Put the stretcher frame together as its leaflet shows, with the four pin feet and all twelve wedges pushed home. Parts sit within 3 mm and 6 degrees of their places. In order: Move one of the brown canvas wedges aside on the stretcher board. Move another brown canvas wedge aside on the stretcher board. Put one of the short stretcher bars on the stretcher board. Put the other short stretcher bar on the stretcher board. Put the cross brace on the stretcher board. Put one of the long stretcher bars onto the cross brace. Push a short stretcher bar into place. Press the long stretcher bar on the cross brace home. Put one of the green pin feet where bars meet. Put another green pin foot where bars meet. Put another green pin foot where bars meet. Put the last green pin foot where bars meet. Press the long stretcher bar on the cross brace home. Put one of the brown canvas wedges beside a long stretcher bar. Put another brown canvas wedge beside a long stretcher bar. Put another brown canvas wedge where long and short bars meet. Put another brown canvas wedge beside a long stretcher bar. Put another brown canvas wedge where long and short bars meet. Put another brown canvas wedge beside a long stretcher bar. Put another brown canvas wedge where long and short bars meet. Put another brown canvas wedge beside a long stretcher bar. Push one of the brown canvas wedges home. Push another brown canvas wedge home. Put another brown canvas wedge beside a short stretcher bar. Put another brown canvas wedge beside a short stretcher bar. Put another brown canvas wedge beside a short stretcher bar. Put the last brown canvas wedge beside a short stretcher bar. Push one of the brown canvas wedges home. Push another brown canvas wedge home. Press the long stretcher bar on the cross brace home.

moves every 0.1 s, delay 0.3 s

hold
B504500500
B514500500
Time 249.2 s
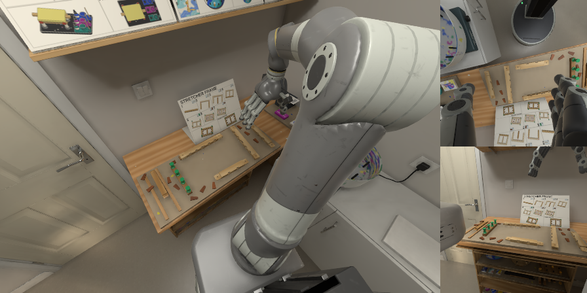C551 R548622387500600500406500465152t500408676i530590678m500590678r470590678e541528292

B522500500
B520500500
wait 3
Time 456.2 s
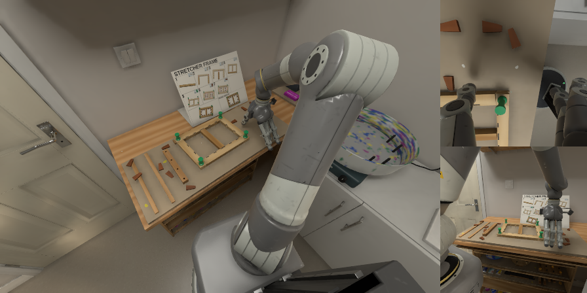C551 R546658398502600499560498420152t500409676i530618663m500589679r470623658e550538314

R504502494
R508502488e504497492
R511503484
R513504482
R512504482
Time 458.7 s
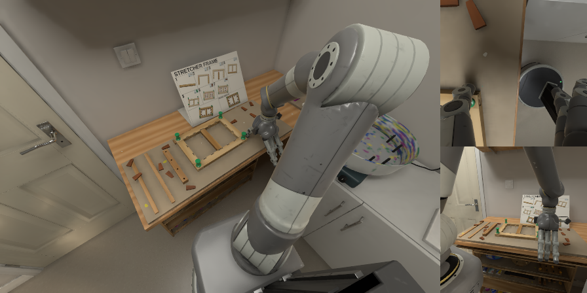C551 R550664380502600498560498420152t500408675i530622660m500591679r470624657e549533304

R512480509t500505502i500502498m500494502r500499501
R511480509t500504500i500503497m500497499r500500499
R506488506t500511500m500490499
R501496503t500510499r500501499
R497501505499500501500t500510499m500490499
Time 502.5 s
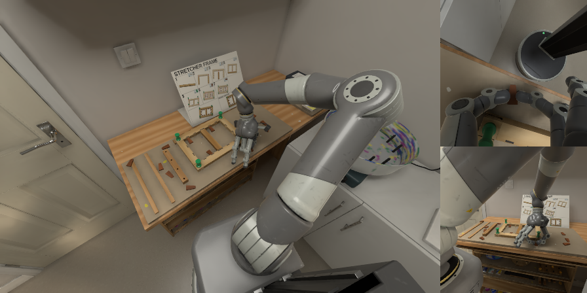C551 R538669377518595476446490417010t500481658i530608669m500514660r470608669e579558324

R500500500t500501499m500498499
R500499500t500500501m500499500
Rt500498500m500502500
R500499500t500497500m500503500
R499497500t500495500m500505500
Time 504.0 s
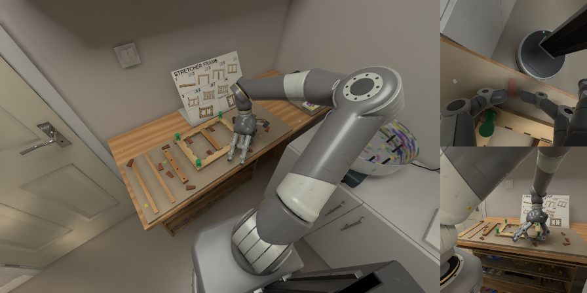C551 R535664379518596477447490416024t500475658i530625657m500522660r470624657e578556323

hold
R500503500501500500500
R500507500
R500510500500501500500e505508505
R499512501
R499510501
R500505500
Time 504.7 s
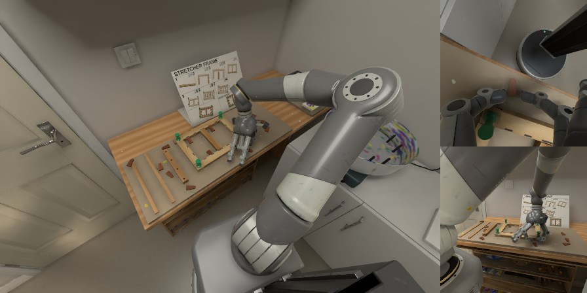C551 R536666379518596478446491416024t500475658i530625657m500522660r470624657e578557323

hold
hold
R500500500t500505500m500496500
Rt500506500m500495500
hold
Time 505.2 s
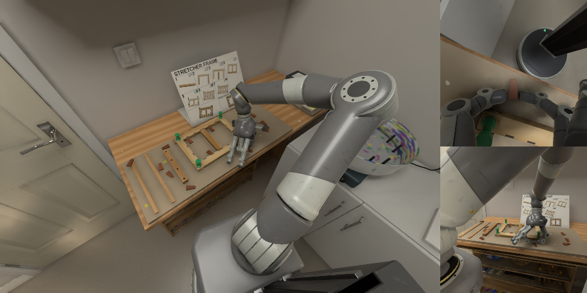C551 R535669379517596478446490416024t500475658i530625657m500522660r470624657e579559325

Rt500504500m500495500
Rt500503500m500495500
Rt500503499m500495500
Rt500500498i500498501m500498498
Rt500501498i500493506m500497497r500496503
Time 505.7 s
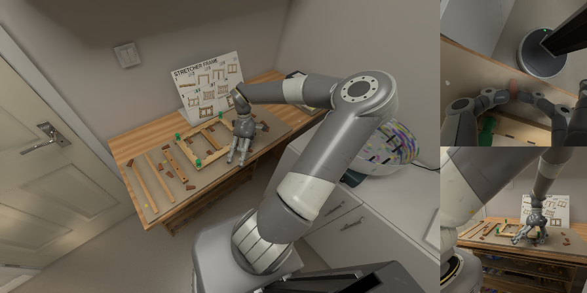C551 R535669379517596478446490416013t500481659i530625657m500516661r470624657e579559325

Rt500503498i500493506m500495497r500494505
Ri500494505r500494505
Ri500492506r500492506
Rt500503499i500492505
Ri500493505r500495504
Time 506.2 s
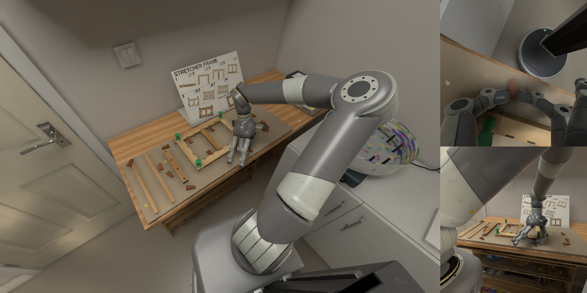C551 R535669379517596478446490416012t500480658i530618663m500516660r470619662e579559325

Rr500495503
R500498500
R500494500
R500485500i500499501r500498501
R499477500
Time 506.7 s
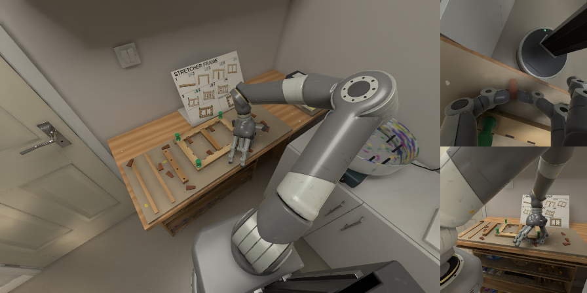C551 R535669379517596478446490416012t500480658i530609669m500516660r470611668e579559325

R496473501501502501500
R491473503501504502500i500500499e497492492
R481480508502506504500
R472490512503510506500
R464496514505512508500
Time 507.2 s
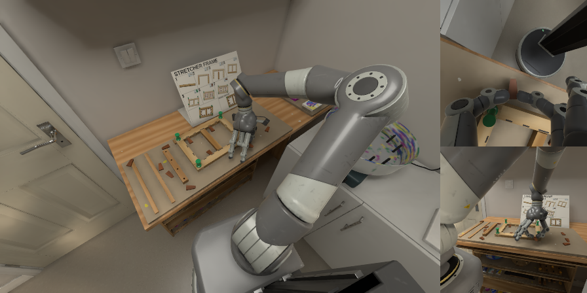C551 R534659379516596478444491418012t500480658i530608670m500516660r470608669e577554321

R462499515506513509500
R463503514506513509500
R467507513506512508500e505512510
R475513510505509506500e506513510
R483517507504506504500e505512509
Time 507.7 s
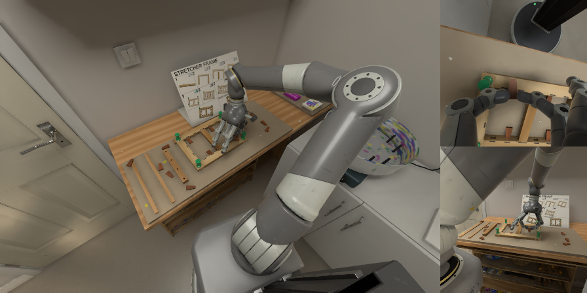C551 R516654386500599485430489430012t500480658i530608669m500516660r470608669e577556324

R490516504503503503500
R494513501
R498507500
R499503501
R500501501500501500500
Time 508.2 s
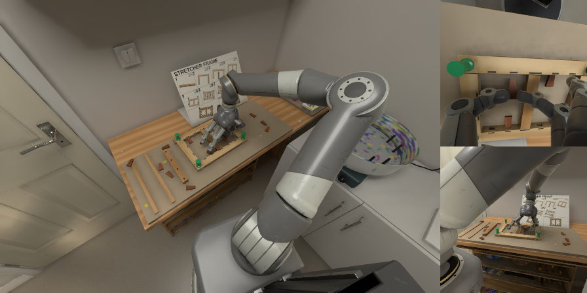C551 R506662391490599492422487438012t500480658i530608669m500516660r470608669e578563330

hold
hold
R501502498
R502504497
R503505497
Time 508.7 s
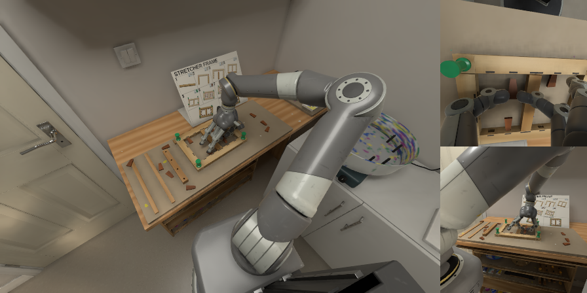C551 R505663391490599492422487439012t500480658i530608669m500516660r470608669e578563330

R503506496
R503505495
R504502495
R504501496
R503501497
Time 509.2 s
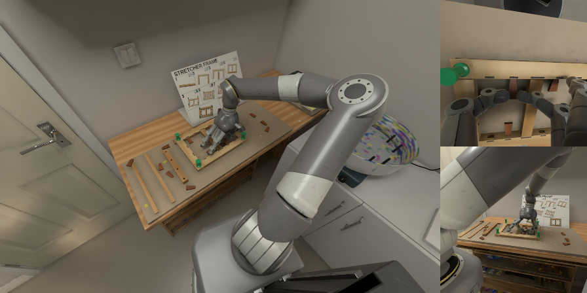C551 R507666389490599492422488439012t500480658i530608669m500516660r470608669e580563329

R501501498
R500500499
hold
hold
R500499500t500501499m500498499
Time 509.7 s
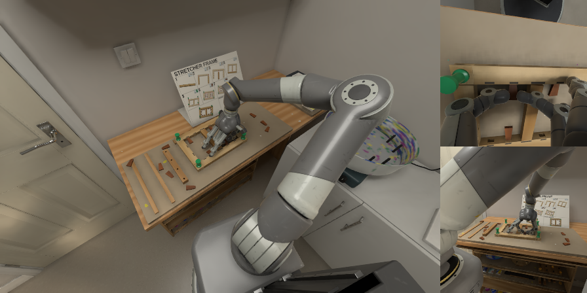C551 R508666388490599492422488439012t500481658i530608669m500515660r470608669e581563328

Rt500499500m500500501
R500499500t500498500m500502500
R500498500t500497500m500503500
R501497501t500495500i500506496m500507500r500506496
R504494503i500510493r500511492
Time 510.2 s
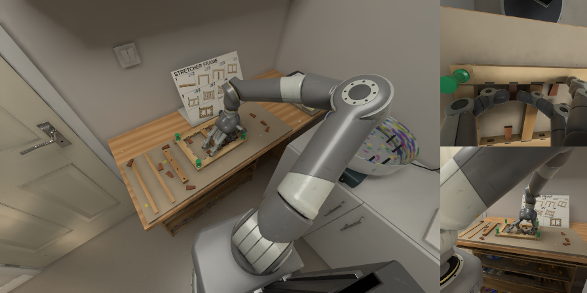C551 R508666388490599492422487439012t500480658i530608669m500515660r470608669e581563328

R511488508499500499500i500512492m500504500r500512491
R518483513498500498500i500508494r500509493
R528484521497501497500i500506495r500506495e498500502
R536489527496501496500r500504497e497504507
R542495532495501496500e494507512
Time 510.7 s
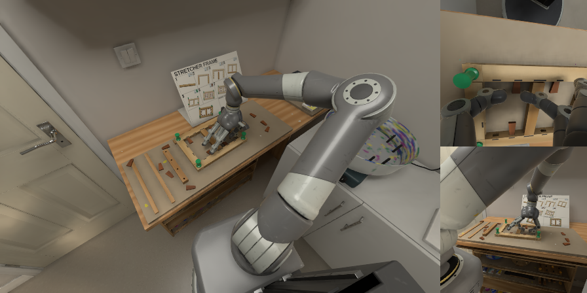C551 R511662390491599491422488439024t500475658i530620661m500522660r470619661e580562327

R545498535495501495500e492510517
R547500536495501494500e490512520
R547501536495500494500e488515523
R546502535495500494500
R544504533496501494500
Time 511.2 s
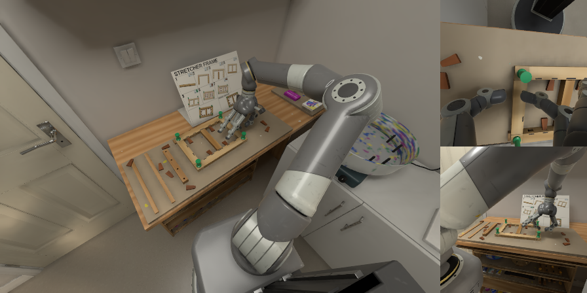C551 R533657406498599483420488441025t500475658i530624657m500523660r470624657e578564331

R538508529497501495500
R531513524497500496500
R522514517498500497500
R513511510499500497500
R506506504
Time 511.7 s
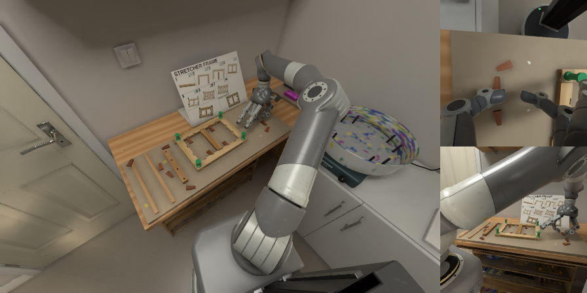C551 R557660424505597475419489443025t500475658i530624657m500523660r470624657e571574344

R501503502
R500501501
hold
hold
hold
